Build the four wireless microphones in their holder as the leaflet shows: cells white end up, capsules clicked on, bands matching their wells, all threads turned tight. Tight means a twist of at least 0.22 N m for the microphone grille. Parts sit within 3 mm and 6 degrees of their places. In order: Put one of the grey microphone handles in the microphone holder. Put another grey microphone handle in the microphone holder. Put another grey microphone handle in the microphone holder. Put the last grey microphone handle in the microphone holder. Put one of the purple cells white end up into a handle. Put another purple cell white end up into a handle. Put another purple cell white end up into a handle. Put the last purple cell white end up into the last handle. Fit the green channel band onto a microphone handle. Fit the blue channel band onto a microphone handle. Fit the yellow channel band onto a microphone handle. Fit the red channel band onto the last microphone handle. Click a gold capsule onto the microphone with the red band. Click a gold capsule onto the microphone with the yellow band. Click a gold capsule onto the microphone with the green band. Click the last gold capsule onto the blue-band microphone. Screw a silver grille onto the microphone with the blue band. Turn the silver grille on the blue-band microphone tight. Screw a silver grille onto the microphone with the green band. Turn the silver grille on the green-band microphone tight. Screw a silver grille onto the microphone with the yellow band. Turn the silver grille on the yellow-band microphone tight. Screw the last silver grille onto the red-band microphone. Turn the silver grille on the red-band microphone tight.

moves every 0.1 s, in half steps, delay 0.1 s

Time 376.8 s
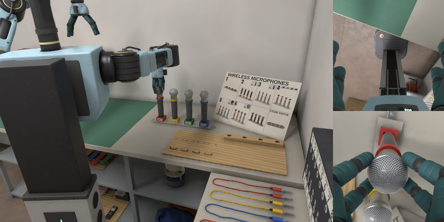C524 R481614588500600501517499599032t519476630i519523630m481524630r481476630e498550513 L396525559500600500600500498112t519566631i519434631m481434631r481566631e351492500

R498502498500544500500
R498502498500586500500t500510498i501485495m501481493r501518494
R498502498500616500500
R498502496500624500500
R500502496500628500500
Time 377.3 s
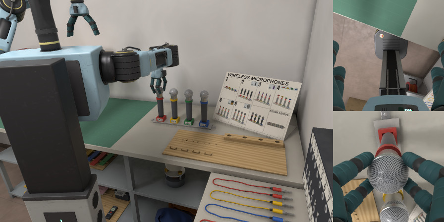C524 R481614588500600500554500584031t519476631i519523630m481524630r481476630e498550513 L396525559500600500600500498112t519566631i519434631m481434631r481566631e351493500

R500502498500628500500
R500502498500628500500
R498502498500626500500e494496503
R498502496500626498500
R498502496500626498500
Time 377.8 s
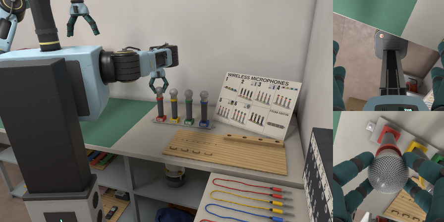C524 R481614588500600500600500502031t519476631i519523630m481524630r481476630e497550513 L396525559500600500600500498112t519566631i519434631m481434631r481566631e351493500

R498502496500628500500
R498502498500628500500
R498502498500628500500
R498502496500626498500i501485495m501481493r501518494
R498502496500626498500i501485495m501481493r501518494
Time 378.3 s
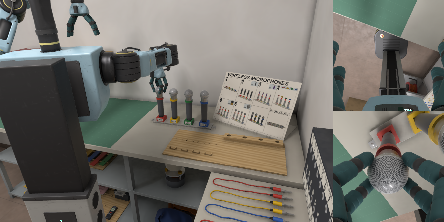C524 R481614588500600500557500418031t519476631i519523630m481524630r481476630e497550513 L396525559500600500600500498112t519566631i519434631m481434631r481566631e351493500

R498502496500626500500i501485495m501481493r501518494
R498502498500628500500i501485495m501481493r501518494
R500502498500628500500i501485495m501481493r501518494
R500502496500626500500i501485495m501481493r501518494
R498502496500626500500i501485495m501481493r501518494
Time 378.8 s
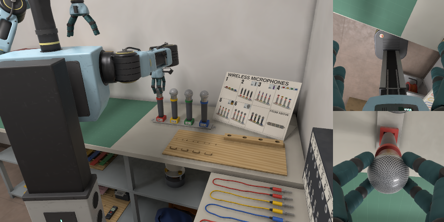C524 R481614588500600500464500407031t519476631i519523630m481524630r481476630e497550513 L396525559500600500600500498112t519566631i519434631m481434631r481566631e351493500

R498502496500626500500i501485495m501481493r501518494
R498502498500628500500i501485495m501481493r501518494
R498502498500628502500i501485495m501481493r501518494e494496505
R498502498500628502500i501485495m501481493r501518494
R498502498500626502500i501485495m501481493r501518494
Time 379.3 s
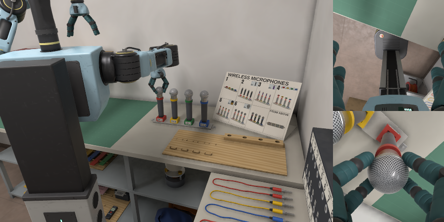C524 R481614588500600500403500477031t519476631i519523630m481524630r481476630e497550513 L396525559500600500600500498112t519566631i519434631m481434631r481566631e351493500

R498502496500626502500i501485495m501481493r501518494
R498502496500626500500t499510497i502485495m501481493r501518494
R498502498500620500500t499508498i501488497m501485495r501514496
R498502498500580502500t500503500i500496499m500495499r500505499
R498502498500528502500t500499500i500501500m500501500r500499500
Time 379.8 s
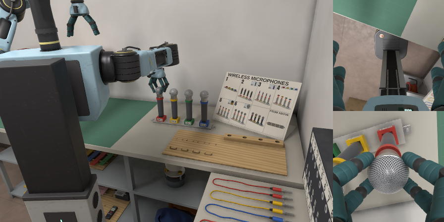C524 R481614588500600500426500567031t519476631i519523630m481524630r481476630e497549513 L396525559500600500600500498112t519566631i519434631m481434631r481566631e351492500

R500502498500464502500t500497500i500503500m500503500r500497500
R500502498500414500500t500495500i500504500m500504500r500495500
R498500496500386500500
R498498496500376500500i500502500m500502500
R498496496500376500500i500502500r500499500
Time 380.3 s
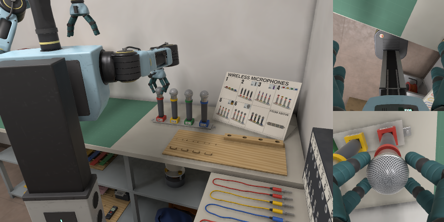C524 R481615588499600500411499545040t519471631i519527630m481528630r481471630e497550513 L396525559500600500600500498112t519566631i519434631m481434631r481566631e351492500

R498498496500374500500t500499500i500502500m500502500
R498498496502374500500i500502500
R498498498502374500500i500502501m500502501r500499501
R498498498502376500500
R498498498500376500500
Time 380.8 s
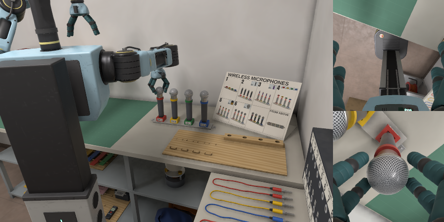C524 R481615588499600500413499451044t519470631i519530631m481530630r481470631e497550513 L396525559500600500600500498112t519566631i519434631m481434631r481566631e351492500

R498498496500376498500
R498498496502374498500
R498498496502374500500
R498498496500374500500
R498498496500376500500
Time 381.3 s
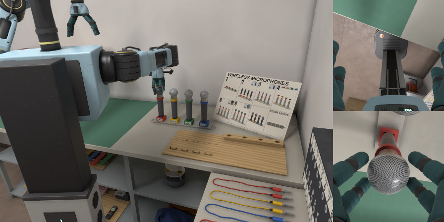C524 R481615588500600500491500400045t519469631i519531631m481531631r481469631e497550513 L396525559500600500600500498112t519566631i519434631m481434631r481566631e351492500

R498498498500376500500
R498498498500374500500
R498498496500374500500
R498498496502374500500
R498498496502376500500
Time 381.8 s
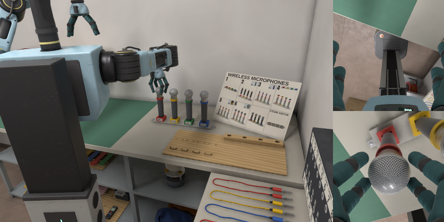C524 R481615588501600499578499437045t519469631i519531631m481531631r481469631e497551513 L396525559500600500600500498112t519566631i519434631m481434631r481566631e351492500

R498498496500376500500
R500498498500376500500
R498498498500374500500
R498498498500374500500
R498498496500374500500
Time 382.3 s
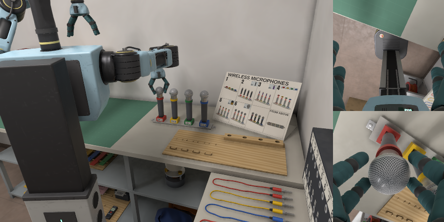C524 R481615588500600500596500528045t519469631i519531631m481531631r481469631e497551513 L396525559500600500600500498112t519566631i519434631m481434631r481566631e351492500

R498498496500376500500
R498498496500376500500
R498498498500380500500t500506500i500494500m500494500r500506500
R498498498500410500500t500501500i500498500m500498500r500503500
R498498496500446500500t500505499i500491498m500491498r500509498
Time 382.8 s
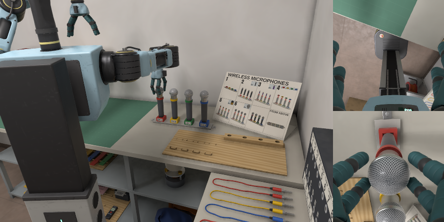C524 R481615588500600500531500595044t519470631i519530631m481530631r481470631e498551513 L396525559500600500600500498112t519566631i519434631m481434631r481566631e351492500

R498498496t500505500i500494500m500495500r500506500e496494502
Rt500504500i500495500m500495500r500502500
Rt500501500i500501500m500501500r500499500
R500498496500500500500t500503499i500492498m500492498r500508498
Rt500508497i500484495m500485495r500517495
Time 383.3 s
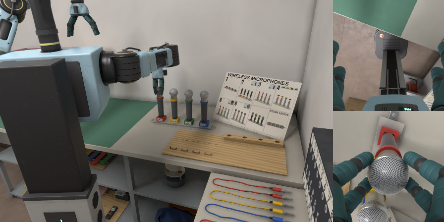C524 R481615588500600500508500600035t519475631i519526631m481526631r481473632e498550513 L396525559500600500600500498112t519566631i519434631m481434631r481566631e352493500

R498498498500508500500t500512496i500479493m500479493r500522493
R498498498500544500500m500481494
R496496496500586500500
R498496496500614500500
R498496496500624500500
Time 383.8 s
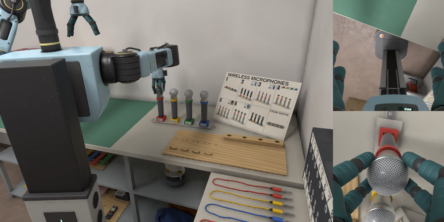C524 R481615588500600500531500595031t519477630i519523631m481524630r481475631e498550513 L396525559500600500600500498112t519566631i519434631m481434631r481566631e352493500

R498496496500628500500
R498496496500628500500
R498496496500628500500
R498496496500628500500
R498496496500628498500
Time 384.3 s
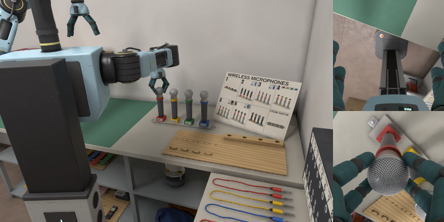C524 R481615588500600500596500527031t519477630i519523631m481524630r481475631e498550513 L396525559500600500600500498112t519566631i519434631m481434631r481566631e352493500

R498496496500628498500
R498496496500628500500
R498496496502628500500
R498496496500628500500
R498496498500628500500
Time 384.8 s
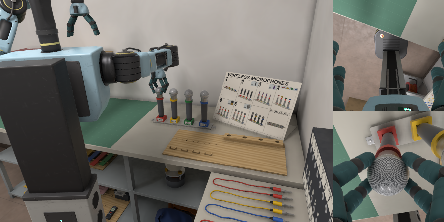C524 R481615588500600500575500434031t519477630i519523631m481524630r481475631e498551513 L396525559500600500600500498112t519566631i519434631m481434631r481566631e352493500

R496498498500628500500e490494505
R496496498500628498500
R498496496500626498500
R498496496500628500500
R498498496500628500500
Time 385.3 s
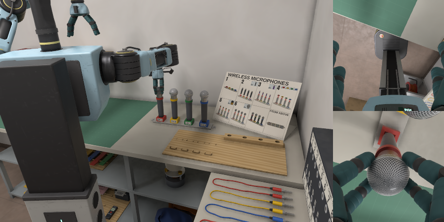C524 R481615588500600499486499401031t519477630i519523631m481524630r481475631e497550514 L396525559500600500600500498112t519566631i519434631m481434631r481566631e351493500

R498498496500628500500
R498496496500628500500
R498496496500628500500
R498496496500628500500
R498496496500628500500
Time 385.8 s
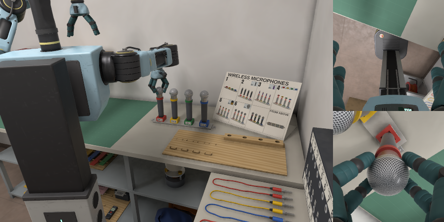C524 R481615588500600500409500457030t519477630i519523631m481524630r481475631e497550513 L396525559500600500600500498112t519566631i519434631m481434631r481566631e351493500

R498498496500628500500
R498498496500626500500
R498496496500626500500
R498496498500620500500t499507498i500486495m500486496r500516495
R500496498500580500500t500502500i500495499m500495499r500506499
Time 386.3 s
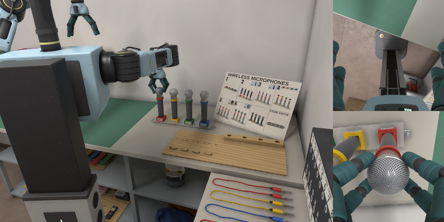C524 R481615588500600500415500552030t519477630i519523631m481524630r481475631e497550513 L396525559500600500600500498112t519566631i519434631m481434631r481566631e351493500

R498496496500528500500t500499500i500501500m500501500r500499500
R498496496500462500500t500497500i500503500m500503500r500497500
R498498496500414500500t500496500i500504500m500504500r500496500
R498498496500386500500
R498498496500376500500t500498500
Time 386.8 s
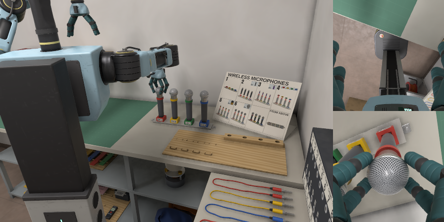C524 R481615588499600500421500561037t519474630i519527631m481527631r481471631e497550513 L396525559500600500600500498112t519566631i519434631m481434631r481566631e351493500

R498498498502374500500i500502500m500502500
R498498498502374500500t500498500i500502500r500499500
R498498498500376500500t500498501i500502500m500502500
R498498496500376500500i500502500
R498498496500374500500
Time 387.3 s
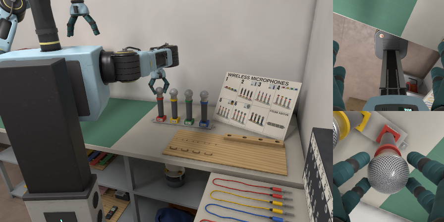C524 R481615588499600500405499469043t519471630i519530631m481530631r481470631e497551513 L396525559500600500600500498112t519566631i519434631m481434631r481566631e351493500

R498498496502374500500t500499500
R498498498502374500500
R498498498502376500500e494494505
R498498496500376500500
R498496496500376498500
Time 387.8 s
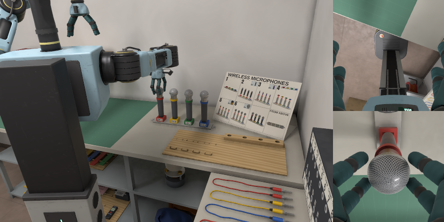C524 R481615588500600499472499404046t519469631i519531631m481531631r481469631e497551513 L396525559500600500600500498112t519566631i519434631m481434631r481566631e351493500

R498498496500374498500
R498498496502374500500
R498498496500374500500
R500498496500376500500
R500498498500376500500
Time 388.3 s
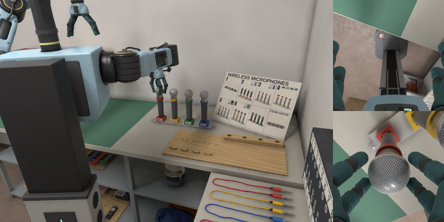C524 R481615588501600500564499423046t519469631i519531631m481531631r481469631e497550513 L396525559500600500600500498112t519566631i519434631m481434631r481566631e351493500

R498498498500376500500
R498498498502374500500
R498498496502374500500
R500498496500374500500
R498498496500376500500
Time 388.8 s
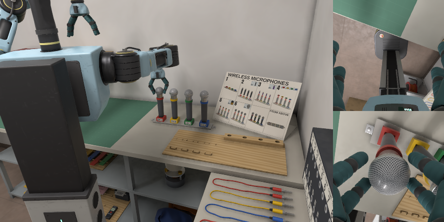C524 R481615588501600500600499509046t519469631i519531631m481531631r481469631e498550513 L396525559500600500600500498112t519566631i519434631m481434631r481566631e351493500

R498498498500376500500
R498498498500374500500
R498498498500374500500
R498498496500380500500t499506500i500495500m500495500r500506500
R498498496500412500500t499501500i500498500m500498500r500502500
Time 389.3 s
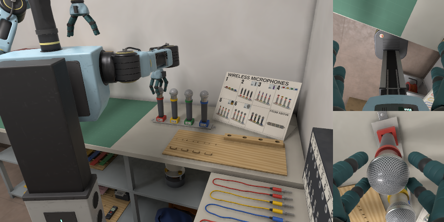C524 R481615588500600501548499588046t519469631i519531631m481531631r481469631e498551513 L396525559500600500600500498112t519566631i519434631m481434631r481566631e351493500

R498498496500448500500t500505499i500491499m500492499r500509498
R498498496500478500500t500505500i500495500m500496500r500505500
R498498498500492500500t500504500m500496500
Rt500501500i500497500m500497500r500504500
Rt500505498i500488497m500489497r500511497
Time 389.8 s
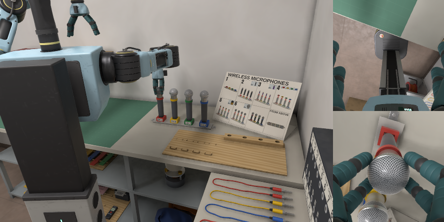C524 R481615588500600501508499600036t519474631i519526631m481526631r481475631e498551513 L396525559500600500600500498112t519566631i519434631m481434631r481566631e351493500

Rt500511497i500481494m500481495r500518494
R498498496500508500500t500512497i500481494m500481494r500520493
R498498496500544500500
R498496496500586500500
R498496496500614500500
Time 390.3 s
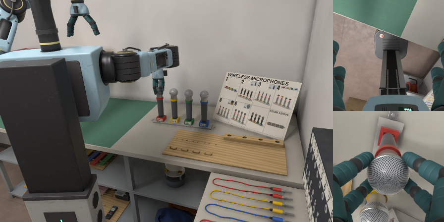C524 R481615588500600500516500599032t519476630i519524631m481524630r481476631e498551513 L396525559500600500600500498112t519566631i519434631m481434631r481566631e351493500

R498496496500624500500e494494505
R498498496500628500500
R498496496500628500500
R498496496500628500500
R498498496500628500500
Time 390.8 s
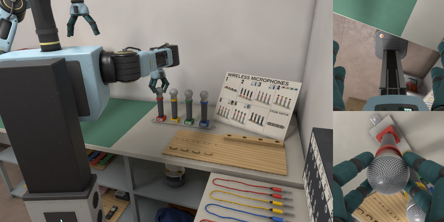C524 R481615588500600500589500545032t519476630i519524631m481524630r481476631e498550513 L396525559500600500600500498112t519566631i519434631m481434631r481566631e351493500

R498498498500628500500
R498496496500628500500
R498496496500628500500
R498498496500628500500
R498498498500628500500
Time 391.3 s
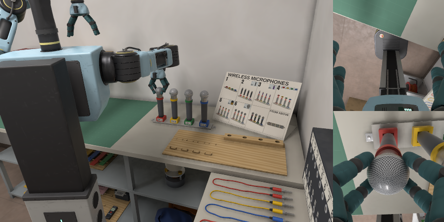C524 R481615588500600500587500450032t519476630i519524631m481524630r481476631e498550513 L396525559500600500600500498112t519566631i519434631m481434631r481566631e351493500

R498496498498628500500
R498496498500628500500
R496498496500628500500
R498498496500626500500
R498498496500626500500
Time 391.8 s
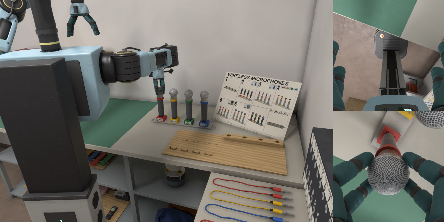C524 R481615588500600500506500400032t519476630i519524631m481524630r481476631e497551513 L396525559500600500600500498112t519566631i519434631m481434631r481566631e351493500

R498496498500628500500e492494505
R498496498500628500500
R498496498500628500500
R498498496500628500500
R498498496500628500500
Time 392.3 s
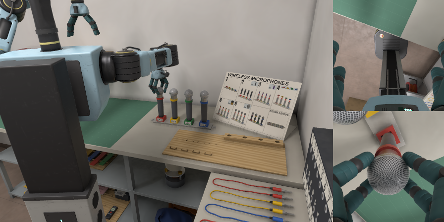C524 R481616588500600499420499440032t519476630i519524631m481524630r481476631e497550514 L396525559500600500600500498112t519566631i519434631m481434631r481566631e351492500

R498498496500628500500
R498498496500628500500
R498496496500628500500
R498496496500628500500
R498498496500620500500t499507498i501487496m501487496r501514496
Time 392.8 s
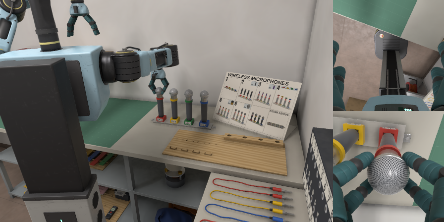C524 R481616588499600500406500535032t519476630i519524631m481524630r481476631e497550513 L396525559500600500600500498112t519566631i519434631m481434631r481566631e351492500

R498498496500578500500t500502500i500495499m500496499r500505499
R498496496500526500500t500499500i500501500m500501500r500499500
R498496498500462500500t500497500i500503500m500503500r500497500
R498498498500412500500t500496500i500505500m500504500r500496500
R498498496502382500500
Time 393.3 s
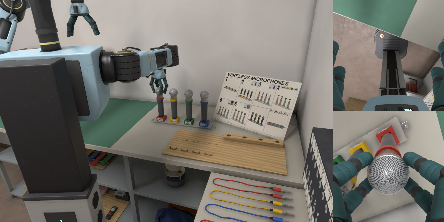C524 R481615588499600500431500572036t519474631i519526631m481526631r481474631e497550513 L396525559500600500600500498112t519566631i519434631m481434631r481566631e351492500

R498498496502372500500t500498500r500498500
R498498496500370500500i500502500m500502500r500498500
R498498498500370498500t500499500m500502500r500498500
R498498498500370498500r500498500
R498498498502372500500t499499500i500501500
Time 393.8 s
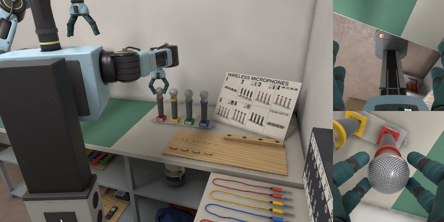C524 R481616588499600499401499485043t519470631i519530631m481529631r481471631e497551513 L396525559500600500600500498112t519566631i519434631m481434631r481566631e351492500

R498498496500372500500m500501500
R500498496500370500500
R498498496500370500500
R498498496502370500500
R498498496502372500500
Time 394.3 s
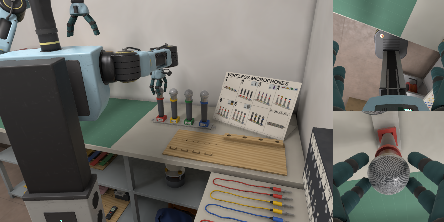C524 R481615588500600499460499409045t518470630i519530631m481530631r481469631e497551514 L396525559500600500600500498112t519566631i519434631m481434631r481566631e351492500

R498498498502370500500
R498498498500370500500
R498498498500370500500e492494505
R498498496500372500500
R498496496502372500500
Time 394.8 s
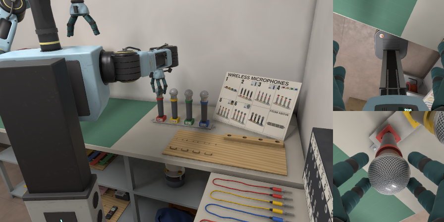C524 R481616588500600499556499417045t518470630i519530631m481530631r481469631e497551514 L396525559500600500600500498112t519566631i519434631m481434631r481566631e351493500

R498498496502370500500
R500498496500370500500
R500498496500370500500
R498498498500378500500t500505500i500495500m500495500r500506500
R498498498500410500500t500501500i500498500m500499500r500502500
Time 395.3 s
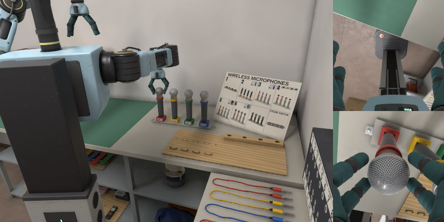C524 R481615588500600500600500503045t518470630i519530631m481530631r481469631e497550513 L396525559500600500600500498112t519566631i519434631m481434631r481566631e351493500

R498498498500446500500t500505500i500492499m500492499r500509499
R498498496500476500500t500504500i500496500m500496500r500505500
Ri500496500
Rt500501500
Rt500505499i500490498m500490498r500510497
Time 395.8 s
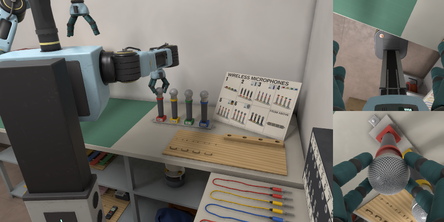C524 R481616588500600500590500544035t518474631i519526631m481526631r481474631e497550513 L396525559500600500600500498112t519566631i519434631m481434631r481566631e351493500

Rt500508498i500486496m500486496r500514496
R498498498502506500500t500507498
R498498498502542500500i500489497m500489497r500512497
R498498496500584500500t500505499i500491498m500491498r500511497
R498498496500612500500m500490498
R498498496500622500500t500506498i500489497m500489497r500512496
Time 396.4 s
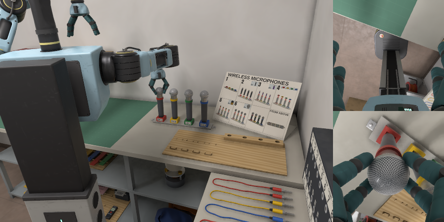C524 R481616588500600500599500514033t518475630i519524631m481525630r481476631e498551513 L396525559500600500600500498112t519566631i519434631m481434631r481566631e351493500

R498498498500624500500t500507498i500488497m500488497r500513496
R498498498500626500500
R498498498500626500500
R498498496500624500500
R498498496500624500500
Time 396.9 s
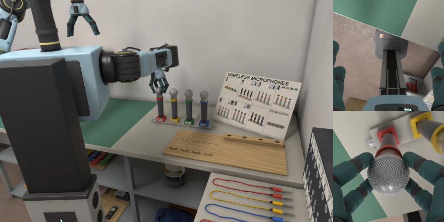C524 R481616588500600500568500426033t518475630i519524631m481525631r481476631e497551513 L396525559500600500600500498112t519566631i519434631m481434631r481566631e351493500

R498498496500624500500
R498498498500624500500e492494505
R498498498500622500500
R498498498500604500500
R498498496500584500500
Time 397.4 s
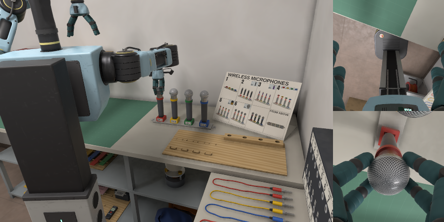C524 R481616588500600500480500402033t518475630i519524631m481525631r481476631e497550513 L396525559500600500600500498112t519566631i519434631m481434631r481566631e351493500

R498498496500570500500
R498498496500566500500
R498498496500564500500
R498498496500564500500
R498496498500564500500
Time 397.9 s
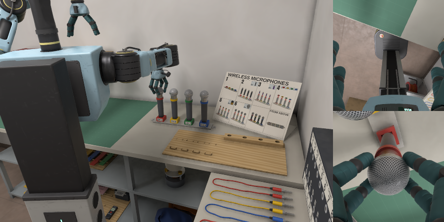C524 R481616588500600500431499427033t518475630i519524631m481525631r481476631e497550513 L396525559500600500600500498112t519566631i519434631m481434631r481566631e351493500

R498496498500564500500t500503500i500492498m500492498r500508498
R498498498500564500500
R498498496500564500500
R498498496500564500500i500493498
R498498496500564500500t500505499i500491498m500491498r500510498
